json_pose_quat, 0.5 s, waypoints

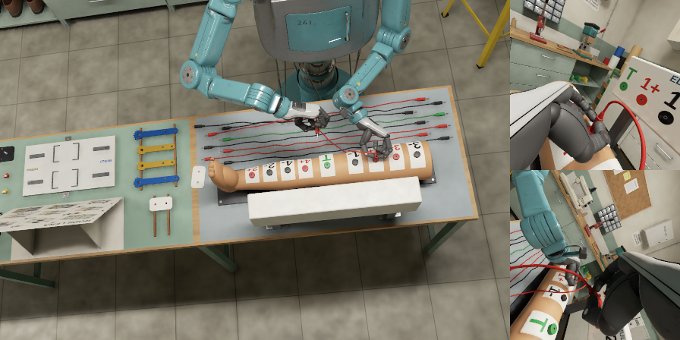R 445 -38 271, 40 30 -87, 1 94 34, 1, tips 17 34 106, 19 57 107, 7 44 66. L 523 134 152, 91 -15 -39, -18 -98 -4, 0, tips 23 -37 106, 18 -58 109, 7 -45 63. Base. Camera 1070 -81 1808, -32 -10 -94, 8 99 -13
{"right": {"position": [0.445, -0.038, 0.271], "rotation": [0.198, 0.040, 0.965, 0.166], "gripper": 0.001, "thumb": [0.017, 0.034, 0.106], "index": [0.019, 0.057, 0.107], "middle": [0.007, 0.044, 0.066]}, "left": {"position": [0.523, 0.134, 0.152], "rotation": [0.034, 0.830, -0.084, 0.551], "gripper": 0.000, "thumb": [0.023, -0.037, 0.106], "index": [0.018, -0.058, 0.109], "middle": [0.007, -0.045, 0.063]}, "base": [0.000, 0.000, 0.000]}

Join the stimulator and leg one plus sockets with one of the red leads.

{"right": {"position": [0.446, -0.038, 0.270], "rotation": [0.197, 0.045, 0.965, 0.165], "gripper": 0.000, "thumb": [0.018, 0.037, 0.105], "index": [0.019, 0.054, 0.107]}, "left": {"position": [0.519, 0.134, 0.154], "rotation": [0.037, 0.831, -0.082, 0.548], "gripper": 0.006, "thumb": [0.022, -0.031, 0.106], "index": [0.018, -0.065, 0.108], "middle": [0.007, -0.044, 0.065]}}
